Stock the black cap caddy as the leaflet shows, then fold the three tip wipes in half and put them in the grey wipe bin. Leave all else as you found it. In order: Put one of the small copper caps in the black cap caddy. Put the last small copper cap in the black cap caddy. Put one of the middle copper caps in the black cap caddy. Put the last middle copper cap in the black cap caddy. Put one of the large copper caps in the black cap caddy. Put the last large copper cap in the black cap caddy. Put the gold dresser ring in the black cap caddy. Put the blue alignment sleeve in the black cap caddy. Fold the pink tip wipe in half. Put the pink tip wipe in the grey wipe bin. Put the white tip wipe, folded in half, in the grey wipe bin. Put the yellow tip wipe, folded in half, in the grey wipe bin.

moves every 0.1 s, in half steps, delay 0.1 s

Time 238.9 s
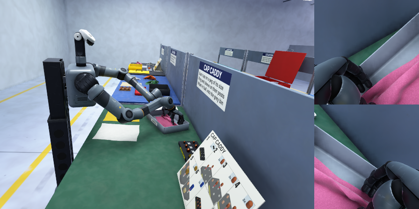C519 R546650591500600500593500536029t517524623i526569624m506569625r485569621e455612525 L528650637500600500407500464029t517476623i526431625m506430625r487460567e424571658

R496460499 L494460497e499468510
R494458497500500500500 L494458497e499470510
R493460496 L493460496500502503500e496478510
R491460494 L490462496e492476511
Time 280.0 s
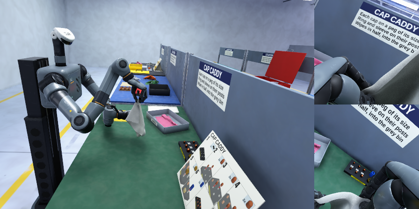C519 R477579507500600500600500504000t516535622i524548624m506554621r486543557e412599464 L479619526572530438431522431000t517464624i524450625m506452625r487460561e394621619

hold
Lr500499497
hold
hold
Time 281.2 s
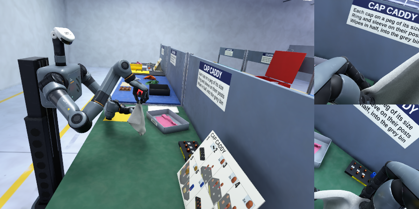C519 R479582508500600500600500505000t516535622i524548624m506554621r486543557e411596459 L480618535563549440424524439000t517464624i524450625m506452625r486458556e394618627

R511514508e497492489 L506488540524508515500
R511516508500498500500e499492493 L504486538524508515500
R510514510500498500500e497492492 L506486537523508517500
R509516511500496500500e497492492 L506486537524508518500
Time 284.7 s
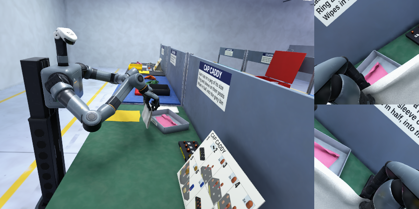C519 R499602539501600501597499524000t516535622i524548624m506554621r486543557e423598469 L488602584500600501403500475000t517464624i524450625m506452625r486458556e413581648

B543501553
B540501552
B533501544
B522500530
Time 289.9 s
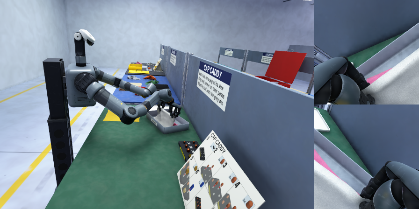C519 R539635587500600500587501549000t516535622i524548624m506554621r486543557e463603506 L516638628500600500413500451000t517464624i524450625m506452625r486458556e414592661

L503502503
hold
hold
R500500500500498500500
hold
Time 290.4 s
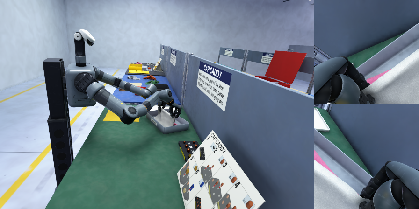C519 R540635588500600500587500549000t516535622i524548624m506554621r486543557e463603506 L516638628500600500413500451000t517464624i524450625m506452625r486458556e414592661

hold
R503500500 L500502500
R504504501 L503504500
R507510504 L506508503500498500500
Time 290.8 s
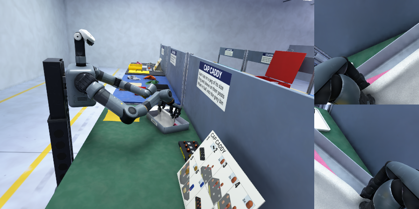C519 R540635588500600500587500550000t516535622i524548624m506554621r486543557e463603506 L516638628500600500413500451000t517464624i524450625m506452625r486458556e414592661

R510514504 L510512504
R511518506 L511516506
R513520507 L511518506
R516522507501500499500 L511518506
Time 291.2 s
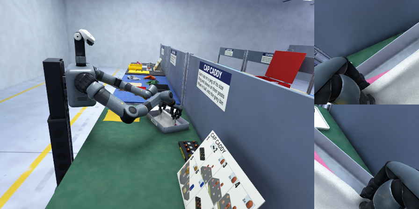C519 R542638589500600500587500550000t516535622i524548624m506554621r486543557e463603509 L518641629500600500413500450000t517464624i524450625m506452625r486458556e415593659

R514524506 L511518506
R513522507 L513518507
R513522507 L513518507
R513522507 L511518506e508496491
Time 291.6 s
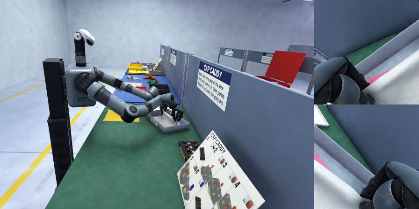C519 R546644590500600500587500550000t516535622i524548624m506554621r486543557e463603512 L521645631500600500413500450000t517464624i524450625m506452625r486458556e416593657

R511522506 L510518504
R510522504 L509516506
R507520504 L507514504
R506512503 L506510503
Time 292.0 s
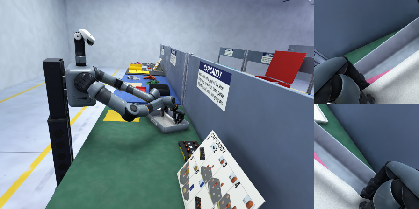C519 R548649592500600500587500550000t516535622i524548624m506554621r486543557e463602516 L524649632500600500413500450000t517464624i524450625m506452625r486458556e418593655

R504506501 L504506501
L501502501
hold
hold
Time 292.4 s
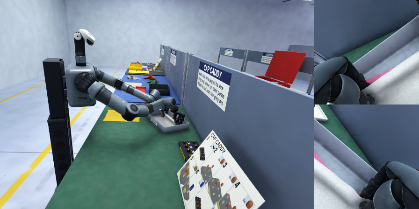C519 R549651592500600500587500550000t516535622i524548624m506554621r486543557e463602517 L525651632500600500413500450000t517464624i524450625m506452625r486458556e418594654

hold
Rt503512496i499492496m500501500 L500500500501500501500t503470486i499515493m500512492r500500501
Rt502502499i500504500m500507502r500498504 Lt501487494i500499500m500498497r500501505
Rt501491501i502517501m500514503r500499505 Lt500507499i501486501m500485501r500502508
Rt501487502i502519501m500515503r500497507 Lt500515500i501485500m500482501r500500507
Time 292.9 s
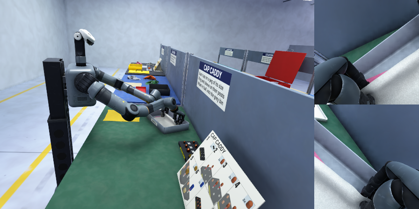C519 R549651592500600500587500550003t516536621i524551624m506558622r487542559e463602517 L525651632499600500413500450000t517462623i524447625m506449624r487458559e418594654

Rt500487502i501516500r500498507 Lt499519501i502481499m500480501r500500506
Rt500493501i501509500r500499505 Lt500511500i501488499m500488499r500501503
R500500500t500498500 Lt500503500i501494500m500495500r500501502
Ri500502500 Li500499500m500499500
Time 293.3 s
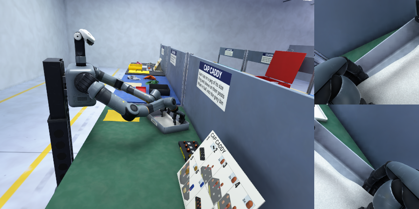C519 R549651592500600500587500550032t517522624i526570625m506571624r487540566e463602517 L525651632499600500413500450033t517478623i526429625m506429624r487459566e418594654

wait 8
R500498500
R501496501 L503496503
R504490501 L509492506
R507482504499502501500 L516488507
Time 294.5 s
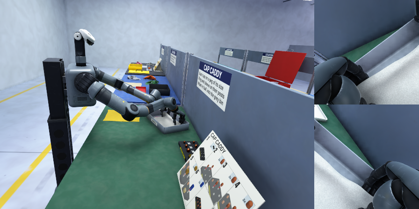C519 R549650592500600500587500550032t517523623i526571625m506571624r487540567e463602517 L525650633499600500413500450033t517478624i526429625m506429625r487460567e419593654

R510476504 L518482507
R511474506500500500500 L518476510
R510470507 L517472508501500499500
R507468504 L516470507
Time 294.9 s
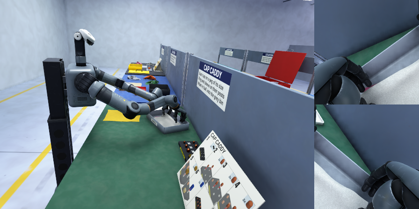C519 R552645593500600500587500549032t517523623i526571625m506571624r487540567e465600519 L529647634499600500413499450033t517478624i526429625m506429625r487460567e421591652

R504468501500502500500 L510468504
R501468501 L506466503500502500500
R500466500500502500500 L503464503
R499466499500502500500 L501466501500502500500
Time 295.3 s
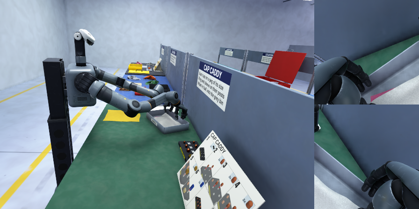C519 R553639594500600500587500549032t517523623i526571625m506571624r487540567e467597520 L531640635500600501413500451033t517478624i526429625m506429625r487460567e422588652

R494468497500502500500e507490487 L497466500500502500500
R490470496500502500500 L493466499500502500500
R486472492500502500500 L487468496500502500500e494484520
R482474490500502500500 L482470493500502500500e494486520
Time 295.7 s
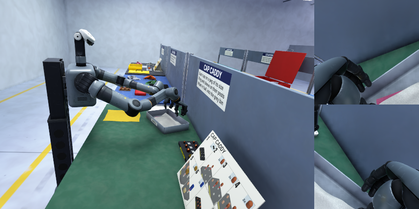C519 R552631593500600500588500547032t517523623i526571625m506571624r487540567e468595517 L531632636500600501412500452033t517478624i526429625m506429625r487460567e422586654

R479476490 L476474493
R479478487500502500500 L475478492499502501500
R477482489 L475480492
R476482490 L473482490500502500500
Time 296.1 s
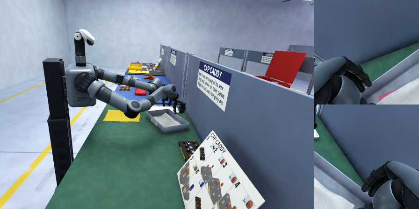C519 R547626591500600500589500546032t517523623i526571625m506571624r487540567e467596513 L526626634500600501412500453033t517478624i526429625m506429625r487460567e420584659

R476486487499502501500 L473484490
R477488489 L475486492
R483490492 L482490493
R490494493 L487496496
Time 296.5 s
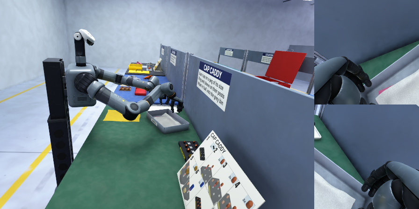C519 R542623589500600500589500545032t517523623i526571625m506571624r487540567e466598508 L520623632501600501411501454033t517478624i526429625m506429625r487460567e417584663

R494498497 L494498497
hold
L500500500500502500500
R500498500
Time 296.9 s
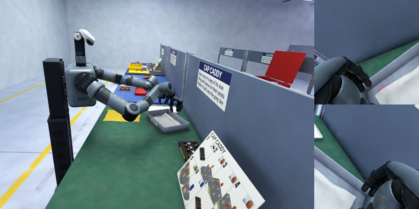C519 R540622588500600500589500545032t517523623i526571625m506571624r487540567e466598507 L518622631500600501411501454033t517478624i526429625m506429625r487460567e416585663

hold
hold
B499500501
B494500510
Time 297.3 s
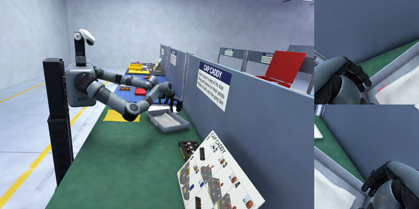C519 R540622588500600500589500545032t517523623i526571625m506571624r487540567e466598507 L518622631500600501411501455033t517478624i526429625m506429625r487460567e416585664

B486500525
R494496503 L493496501 B480499535
B482499531
L494496503 B491500515
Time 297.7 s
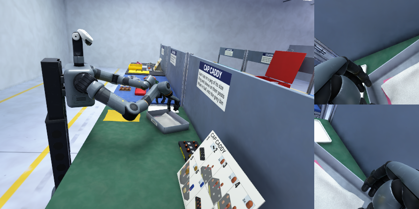C519 R534622596500600500586501550032t517523623i526571625m506571624r487540567e464598512 L509622638500600501414500449033t517478624i526429625m506429625r487460567e404585665

R506504497 L508502497
L514508494500500503500
hold
hold
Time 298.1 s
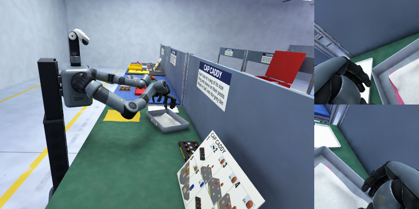C519 R531622600500600499585500553032t517523623i526571625m506571624r487540567e463598514 L505622642500600501415500447033t517478624i526429625m506429625r487460567e399585665

L492494503
hold
hold
hold
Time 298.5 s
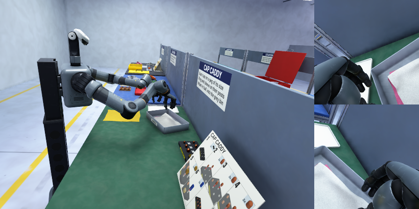C519 R530622600500600500585500553032t517523623i526571625m506571624r487540567e463598513 L504622642500600500415500447033t517478624i526429625m506429625r487460567e399584665

hold
R490498501t500497500i500503500m500503500 L490498501t500503500i500498500m500497500
R477498503500502500500t500491500i501508500m500508500 L482498504500502500500t500508500i501492500m500492500
R462500504500506500500t500486500i501513500m500513500 L472500509500506500500t500513500i501487500m500487500
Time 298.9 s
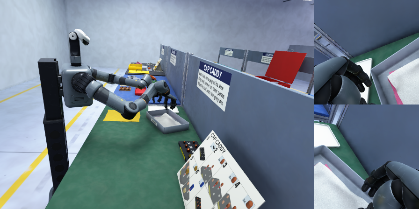C519 R530622600500600500585500553033t517522623i526572625m506572624r487540567e463598513 L504622642500600501415500447034t517478624i526428625m506428625r487460567e399585665

R449502506500508500500t500483500i502516500m500516500 L460500514500508500500t500517500i502484500m500484500
R435500509500510500500t500482500i502517500m500518500 L449500517500510500500t500518500i502483500m500483500
R425500510500512500500t500485500i501515500m500515500 L441502517500512500500t500516500i501487500m500485500
R422502510500512500500 L439504519499512501500i501491500
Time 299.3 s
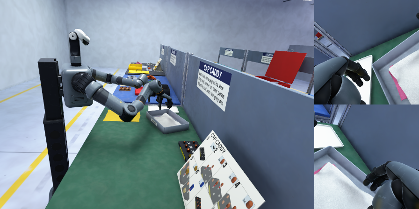C519 R519622601500600500588500548070t517504624i527590625m506590625r487540567e460602512 L496622644500600501412501452069t517496624i527410625m506410625r487460567e391586671

R422504507499510501500 L439504519499512501500
R424506509499510501500 L441506517499512501500
R425506510499512501500 L441506517499512501500
R424506509499512501500 L441506517500512500500e434484527
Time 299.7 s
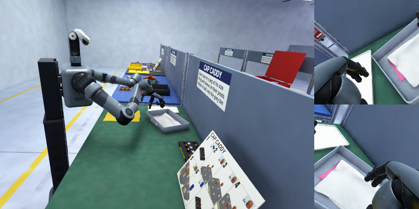C519 R502623603500600500592500540088t516495623i528599625m506599625r487540567e456608512 L482623648500600500408500460089t517506624i528401625m506401625r487460567e377586678

R422506510500510500500 L439508519500512500500
R422508510500512500500e486516514 L439508519499512501500
R425508510499512501500 L441508517499512501500
R425510510499510501500 L442512516500512503500
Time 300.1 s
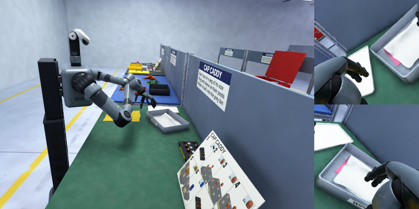C519 R484625605501600500595499531088t516495623i528599625m506599624r487540567e452613514 L469625652501600500405501469089t517506624i528401625m506401625r487460567e362582683

R425514510500510500500 L442514516501510501500
R426518512500510500500 L442518516500510500500
R428522510499510501500 L443522514499510501500
R428526510499510501500 L445528513499510501500
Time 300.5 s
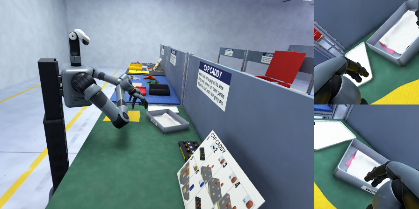C519 R468628608501600501597499523088t516495623i528599625m506599624r487540567e447617519 L456628656500600501403501477089t517506624i528401625m506401625r487460567e347577685

R431532510499508501500 L448532513500510500500
R432536512500508500500e456528521 L451534513500508500500
R435536511500510500500e414548527 L452536511500508500500
R435538511499510501500e402548524 L452538511499508501500
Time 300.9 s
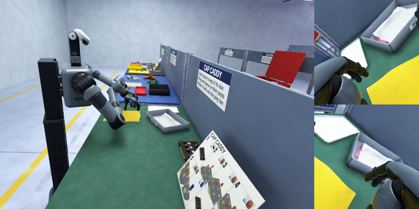C519 R452634610500600500599499516088t516495623i528599625m506599624r487540567e439623524 L444635659500600500401500485089t517506624i528401625m506401625r487460567e335570685

R435540511500508500500e424532517 L452540511499508501500
R445538510500508500500e448520510 L459536510500508500500
R453534507500508500500e462512507 L465532507500508500500
R467524504e476508504 L477524506
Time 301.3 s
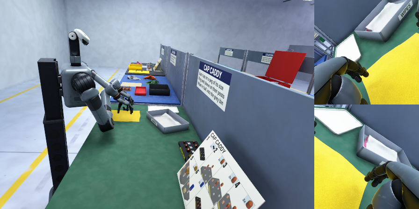C519 R438643612500600500600500509088t516495623i528599625m506599624r487540567e422631528 L434643661500600500400500491089t517506624i528401625m506401625r487460567e328564683

R480514503500502500500e486504503 L486514503500502500500
R492506503 L493506501
hold
hold
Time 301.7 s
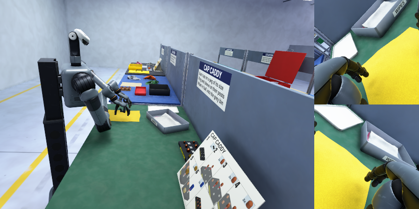C519 R433647613500600500600500507088t516495623i528599625m506599624r487540567e418632528 L430647662500600500400500493089t517506624i528401625m506401625r487460567e325563682

hold
hold
R500502500 L501502499
R500506500 L501506499
R500512500 L501512499
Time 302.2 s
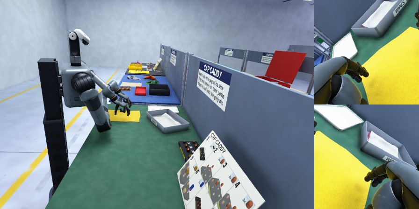C519 R433647613500600500600500507088t516495623i528599625m506599624r487540567e418632528 L430647662500600500400500493089t517506624i528401625m506401625r487460567e326563682

R501518499 L501516499
R501522499 L501520501
R500524500 L501522499
R499524501 L501524499
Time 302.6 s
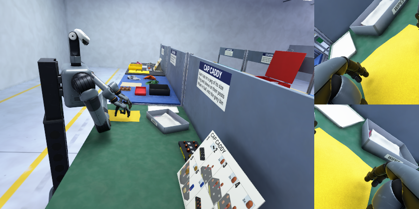C519 R434651613500600500600500507088t516495623i528599625m506599624r487540567e418632527 L431650662500600500400500493089t517506624i528401625m506401625r487460567e326567682

R501524501 L501524499
R501522501 L501520499
R501518501 L503518500
R501514499 L503512500
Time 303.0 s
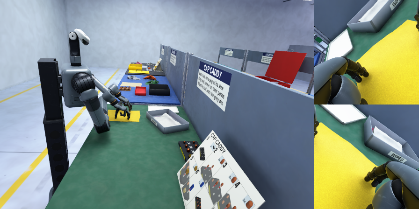C519 R434656614500600500600500507088t516495623i528599625m506599624r487540567e417632526 L431655662500600500400500493089t517506624i528401625m506401625r487460567e326572682

R501508499 L501506499
hold
R500502500
hold
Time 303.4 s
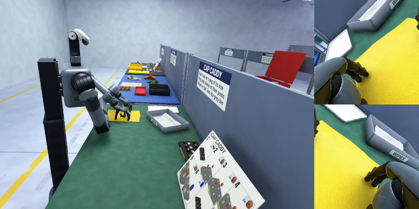C519 R434658613501600500600499507088t516495623i528599625m506599624r487540567e417633525 L431657662501600500400501493088t517506624i528401625m506402624r487460567e326574682

Lm500499500
hold
R500504500 L500506500
R500506500
Lt500499500m500498501
Rm500500501
hold
R503506500
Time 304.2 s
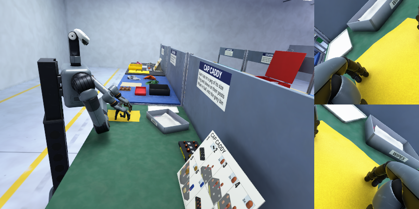C519 R434658613501600500600499507088t516495623i528599625m506599624r487540567e417633525 L431657662501600501400501493088t517506624i528401625m506402625r487460567e326574682

Rt500503500i500498499m500497500 Lt500497500i500502500m500502500
Rt500505500i500496500m500495500 Lt500495500i500504500m500504500
Ri500496500 Li500504500
Rt501512502i500495501m500493501r500500499 Lt500494501i500502500
Rt501523501i499490501m500487500r500500497 Lt500482501i500507501m500510500r500500498
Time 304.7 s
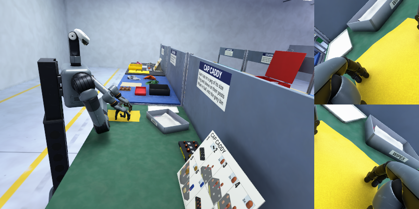C519 R434658614501600500600499507083t516497623i528595625m506598624r487540567e417633525 L432657662501600501400501493083t517503623i528405625m506403624r487460567e326574682

Rt501525500i499489501m500486500 Lt501473500i499512501m500515500r500500497
Rt501519500i500494500m500489500r500500497 L499506499t501478500i499509501m500513500
Rt501511499i500496499m500495500r500500497 Lt501486500i500506500r500500497
Rt501506499m500497500r500500497 Lt501493499i500505499m500503500r500500497
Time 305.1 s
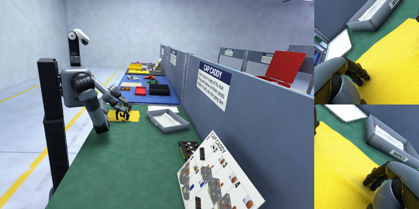C519 R433658613500600500600500507058t517512625i527586626m506586624r487540564e417633525 L431657661501600500400501493058t516488625i527412626m506415624r487459564e326574682

Rt501504499m500498500r500500497 Lt501497499
Ri500498500m500497500r500500497 Lt501499499i500503499m500501500r500500497
Ri500498500r500501498 Lt501498499i500504499m500502500
Rt500503500 Li500504500r500499498
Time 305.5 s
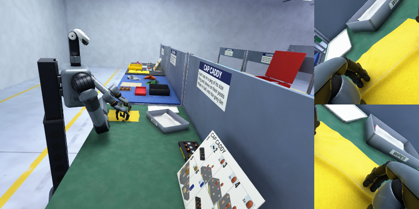C519 R434658613500600500600500507055t517512624i527583625m506584624r487540560e417633525 L431657661500600500400501493055t516488624i527414625m506417624r487459561e327574682

Rt500501500i500501500m500500501r500501502 Lt501500500i500502500m500500501r500500501
Rt500496500i500504500m500503501r500499505 Lt500505500i500497500m500496500r500500505
Rt500494500i501506500m500505501r500498507 Lt500508500i501495500m500493500r500501506
Rt500493500m500506500r500500506 Lt500508500i501494500r500500506
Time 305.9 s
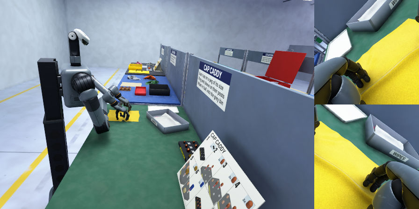C519 R434658614500600500600500507057t516511624i527585625m506583624r487540562e417633525 L431657661501600500400501493055t516488623i527416624m506417624r487459562e327574682

Rt500492500m500507501r500500503 Lt500509500i500495500m500493501
Rt500492500m500508501 Lt501508500i501494500m500494501
Rt500491500m500507501 Lt501506500m500494501
Rt501493499m500507500 Li500496500m500494501
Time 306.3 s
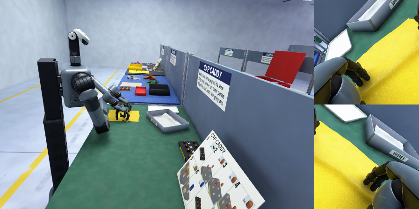C519 R434658613501600500600499507066t517506624i527589625m506586624r487540566e417633525 L431657661501600500400501493069t517497623i527411625m506413624r487459567e326574682

Rm500507500 Lt500502500i500499500m500494501
Rm500502501 Li500502500m500493501
Rt500505501i500497500m500497501r500500499 Lt500497500m500500501
Rt500509501i500496500m500495500r500500497 Lt500491500i500504500m500503500r500500498
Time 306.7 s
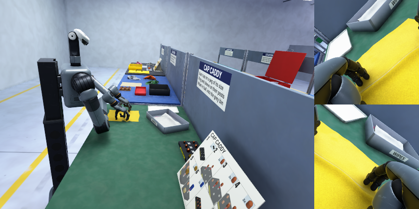C519 R434658613501600500600499507071t517501623i527589625m506587624r487540566e417633525 L431657661501600500400501493071t517499624i528410625m506413624r487459567e326574682

Rt500507501 Lt500489500i500504500m500505500r500500497
Rt500505500i500499500m500497500r500500497 Li500504500
Rt500503500r500500497 Lt500494500m500504500r500500497
R500506500t500506500i500498500m500496500r500501498 Lt500493500i500504500m500505500r500500497
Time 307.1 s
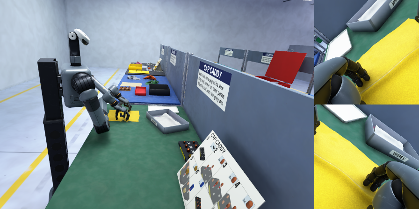C519 R434658613501600500600499507065t517504624i527586625m506585624r487540563e417633525 L431657661501600500400501493062t517492623i527413625m506415624r487459564e326574682

Rt500517500i499493500m500491500 Lt500489500i500506500m500508500r500500497
Rt501528497i499488499m500486498r500501499 Lt500488500i500506500m500508500r500500497
Rt502529497i499487499m500485498r500501498 Lt501491500r500500497
Rt502521496i499490498m500489498r500500497 Lt501494500i500504500m500504500
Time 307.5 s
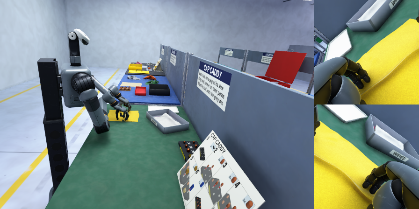C519 R433658613500600500600500507043t517517624i526577624m506575623r487541561e417633525 L431657661501600500400501493051t516487624i527418625m506421624r487459560e327574682

Rt501510498i499492499m500492500r500501497 Lt501496500m500503500r500499498
Rt499500500 Lt500497500r500499500
Rt499495501i500495500m500498501r500501498 Li500502500r500500502
Rt499495502i500497501 Lt500498499r500500503
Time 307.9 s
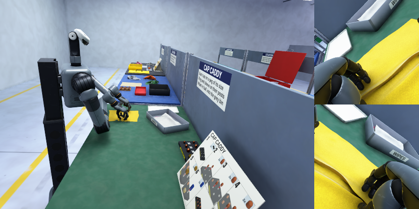C519 R434658614501600500600499507021t518531621i526569623m506567623r487542558e417633525 L431657661500600500400500493049t516487624i527419625m506424624r487458558e327574682

Rt499495502i500499501m500499501r500500501 Li500501500r500501503
Rr500499503 Lr500500503
Ri500499500m500498501r500499504 Lt500499500r500501503
Ri500499500r500499504
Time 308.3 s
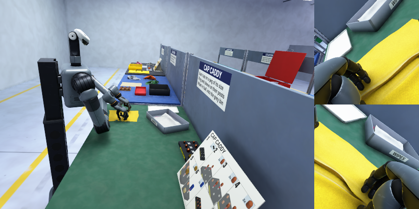C519 R434658614501600500600499507023t517528623i525568624m506566624r487542559e417633525 L432657661501600500400501494048t516486623i527420624m506424624r487459562e327574682

Rt500499500i500498500m500497500r500499503 Lt501496500i500503500m500502500r500500502
Rt500504499i500496499m500495499r500500501 Lt501486499i499507500m500506499r500499500
Rr500501498 Lt502475495i499513498m500512497r500499498
Rr500500497 Lt503469492i499517497m500515496r500500497
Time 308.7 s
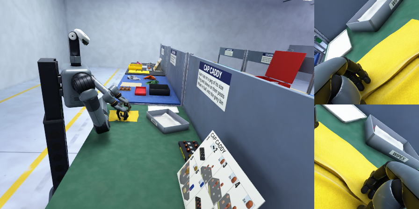C519 R434658614501600500600499507020t517529623i525565624m506565624r487541562e417633525 L432657661501600500400501494039t517480623i526421625m506428623r487459564e327574682

Rt500501500i500499500m500496500r500500497 Lt502476493i499518497m500513497r500500497
Rr500500499 Lt501485495i499514498m500510498r500500497
Rt500499501i500500501m500497500 Lt500493498i499510498m500508499
Rr500500501 Lt500498501i499508499m500506500r500499497
